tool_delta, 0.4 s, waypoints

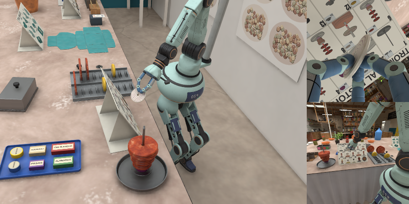R -15 824 1302, -52 68 -52, -33 -72 -61, 4, tips 0 -14 147, 7 4 145, -6 4 146. Base. Camera 1060, 3 56 82, 100 -6 0

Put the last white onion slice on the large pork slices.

R579577527471512498496t500511495i497493497m504492497
